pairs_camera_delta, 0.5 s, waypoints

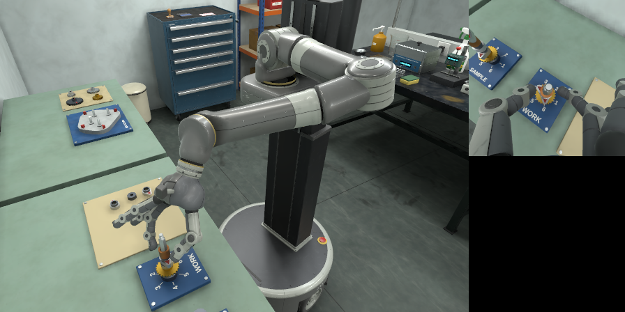R -160 209 728, -30 95 3, -88 -29 38, 41, tips 0 -33 176, 30 124 157, 0 31 178, -30 124 158. Base. Camera 1551, -1 -82 -58

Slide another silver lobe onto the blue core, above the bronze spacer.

position x=-9 y=-37 z=+41 rotation rx=+0.0 ry=-3.9 rz=-2.6 grip=-6 thumb thumb_x=+0 thumb_y=+3 thumb_z=+0 index index_x=+0 index_y=+0 index_z=+0 middle middle_x=+0 middle_y=-4 middle_z=+0 ring ring_x=+0 ring_y=+1 ring_z=-1 | base forward=+0 left=+0 turn_left=+0.0
